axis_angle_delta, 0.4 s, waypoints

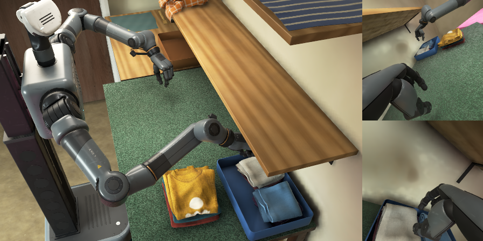R 686 -395 164, 34 1 -94, 88 -34 32, 18, tips 17 23 123, 26 70 125, 6 44 75, -13 40 67. L 498 146 139, 3 -22 -97, -51 83 -21, 14, tips 16 -25 123, 25 -67 124, 6 -44 75, -13 -40 66. Base. Camera 229 -1094 1070, 20 71 -68, 96 -28 -2

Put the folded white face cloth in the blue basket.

right position: -4.6 0.1 1.5; rotation: 0.10 0.99 0.00 2.0; gripper: 1.7; thumb: 0.0 0.0 0.0; index: 0.0 0.0 0.0; middle: 0.0 0.0 0.0; ring: 0.0 0.0 0.0
left position: 0.0 0.0 0.0; rotation: 0.70 -0.62 0.35 0.1; gripper: 1.4; thumb: 0.0 0.0 0.0; index: 0.0 0.0 0.0; middle: 0.0 0.0 0.0; ring: 0.0 0.0 -0.1
base: 0.0 0.0 0.0
